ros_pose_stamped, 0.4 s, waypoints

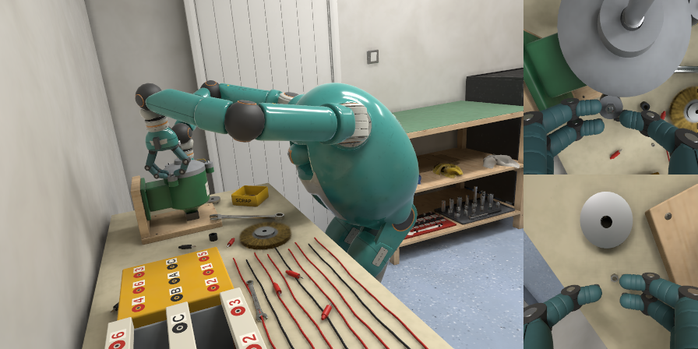R 516 -153 829, -1 0 -100, 39 92 -1, 18, tips 0 -18 130, 12 17 130, -12 17 130. L 577 84 983, -7 -11 -99, -93 36 2, 17, tips 0 18 130, 12 -18 131, -12 -14 130. Base. Camera 578 1176 1282, -23 -93 -29, -96 27 -12
right_pose: {position: {x: 0.5163, y: -0.1525, z: 0.8287}, orientation: {x: -0.198, y: -0.980, z: 0.003, w: 0.004}}
right_gripper: {position: 0.0181}
right_thumb: {thumb_x: 0.0000, thumb_y: -0.0181, thumb_z: 0.1298}
right_index: {index_x: 0.0115, index_y: 0.0172, index_z: 0.1303}
right_middle: {middle_x: -0.0115, middle_y: 0.0169, middle_z: 0.1303}
left_pose: {position: {x: 0.5775, y: 0.0844, z: 0.9827}, orientation: {x: 0.564, y: -0.823, z: 0.027, w: 0.059}}
left_gripper: {position: 0.0167}
left_thumb: {thumb_x: 0.0000, thumb_y: 0.0180, thumb_z: 0.1297}
left_index: {index_x: 0.0115, index_y: -0.0176, index_z: 0.1305}
left_middle: {middle_x: -0.0115, middle_y: -0.0140, middle_z: 0.1300}
base: {forward: 0.0000, left: 0.0000, turn_left: 0.000}

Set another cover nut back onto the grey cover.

right_pose: {position: {x: 0.5194, y: -0.1527, z: 0.8231}, orientation: {x: -0.223, y: -0.975, z: 0.003, w: 0.004}}
right_gripper: {position: 0.0183}
right_thumb: {thumb_x: 0.0000, thumb_y: -0.0183, thumb_z: 0.1300}
right_index: {index_x: 0.0115, index_y: 0.0173, index_z: 0.1303}
right_middle: {middle_x: -0.0115, middle_y: 0.0170, middle_z: 0.1302}
left_pose: {position: {x: 0.5782, y: 0.0860, z: 0.9910}, orientation: {x: 0.564, y: -0.823, z: 0.027, w: 0.059}}
left_gripper: {position: 0.0000}
left_thumb: {thumb_x: 0.0000, thumb_y: 0.0068, thumb_z: 0.1243}
left_index: {index_x: 0.0115, index_y: -0.0101, index_z: 0.1275}
left_middle: {middle_x: -0.0115, middle_y: -0.0069, middle_z: 0.1270}
